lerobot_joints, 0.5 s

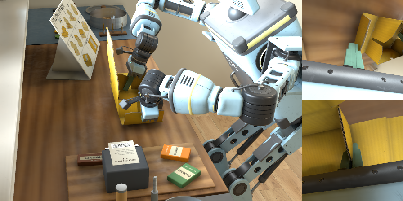R joints 142 32 -116 115 -107 68 -90, 539 -134 18, 40 -3 -92, -6 -100 0, 3. L joints 128 51 -93 94 118 -71 33, 552 199 69, -3 -52 -85, -8 -85 52, 0. Torso joints 297. Base. Camera 898 1408 823, -25 -84 -48, -96 28 2
{"right_j1.pos": 141.9, "right_j2.pos": 32.1, "right_j3.pos": -115.5, "right_j4.pos": 114.7, "right_j5.pos": -107.5, "right_j6.pos": 68.1, "right_j7.pos": -89.6, "right_grip.pos": 2, "left_j1.pos": 128.1, "left_j2.pos": 51.0, "left_j3.pos": -93.4, "left_j4.pos": 93.6, "left_j5.pos": 118.0, "left_j6.pos": -70.8, "left_j7.pos": 33.1, "left_grip.pos": 0, "t1.pos": 297.3, "forward.pos": 0.0, "left.pos": 0.0, "turn_left.pos": 0.0}

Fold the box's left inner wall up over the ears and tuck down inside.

{"right_j1.pos": 140.3, "right_j2.pos": 31.8, "right_j3.pos": -116.6, "right_j4.pos": 114.3, "right_j5.pos": -109.6, "right_j6.pos": 66.8, "right_j7.pos": -89.2, "right_grip.pos": 0, "left_j1.pos": 123.3, "left_j2.pos": 49.8, "left_j3.pos": -95.5, "left_j4.pos": 93.3, "left_j5.pos": 116.2, "left_j6.pos": -64.8, "left_j7.pos": 31.2, "left_grip.pos": 14, "t1.pos": 298.9, "forward.pos": 0.0, "left.pos": 0.1, "turn_left.pos": 0.0}
